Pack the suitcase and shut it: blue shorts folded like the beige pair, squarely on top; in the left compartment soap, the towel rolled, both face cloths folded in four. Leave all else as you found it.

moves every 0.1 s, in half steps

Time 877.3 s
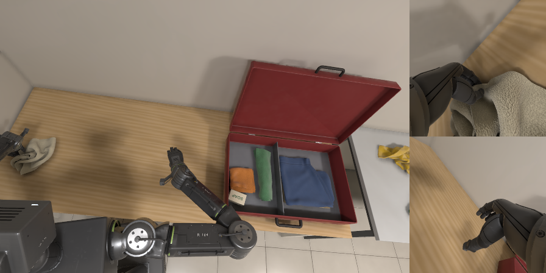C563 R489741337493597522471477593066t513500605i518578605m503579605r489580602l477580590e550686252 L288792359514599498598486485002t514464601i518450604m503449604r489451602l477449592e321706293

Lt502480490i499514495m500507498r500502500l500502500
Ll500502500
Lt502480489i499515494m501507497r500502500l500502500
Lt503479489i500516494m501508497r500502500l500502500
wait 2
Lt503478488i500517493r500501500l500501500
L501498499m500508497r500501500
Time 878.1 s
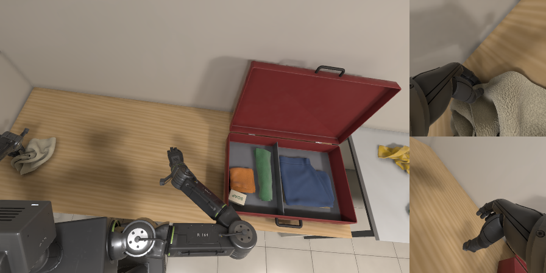C563 R489741337493597522471477593066t513500605i518578605m503579605r489580602l477580590e550686252 L288792359514599498598486485001t514463602i517450605m503450605r489454602l477452592e321706293

L503490497501504501500m500509497l500501500
L504480499501506501500r500501500l500501500
L506472497501510504500l500501500e476466492
L506466497501510504500m501509496r500501500l500501500
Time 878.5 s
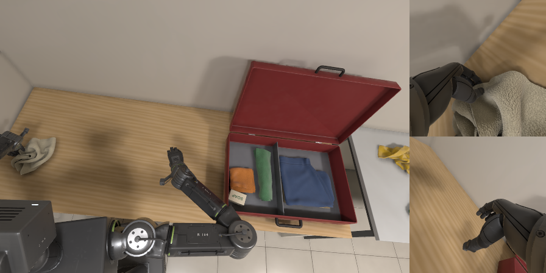C563 R489741337493597522471477593066t513500605i518578605m503579605r489580602l477580590e550686252 L289790359513599498598487482000t515463602i519450605m503450605r489455602l477453592e318704292

L507466496501510504500t502477487
L507464496500510503500
L509460495501512504500
L510456496503516506500
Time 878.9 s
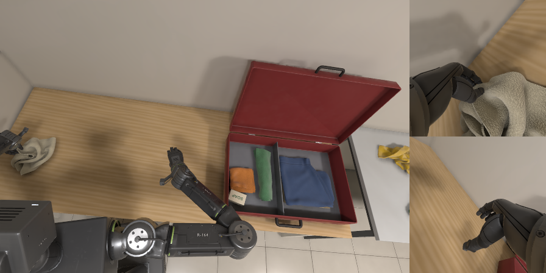C563 R489741337493597522471477593066t513500605i518578605m503579605r489580602l477580590e550687252 L290785359510599498597490477000t515463602i519450605m503450605r489456602l477454592e314698290

L513454496504518507500i497518493
L513450496502518509500
L514450495502518509500
L514448495502518509500r500501500l500501500
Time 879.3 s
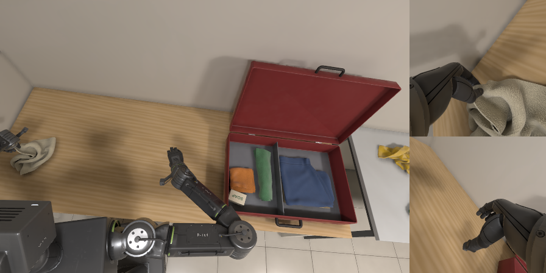C563 R489741336493597522471477593066t513500605i518578605m503579605r489580602l477580590e550687252 L292777359505600499594495467000t512463602i513450605m503451605r489456602l477454592e309692286

L516448496502518509500m501509496
L513452496502518509500
L510466496
L506480497
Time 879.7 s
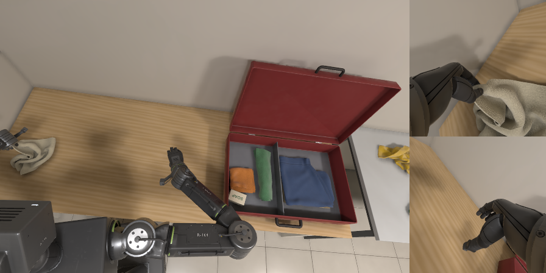C563 R489741336493597522471477593066t513500605i518578605m503579605r489580602l477580590e550687252 L294769358500600500591500458000t513463602i513450605m503451605r489456602l477455592e306688283

Le501492504
hold
hold
hold
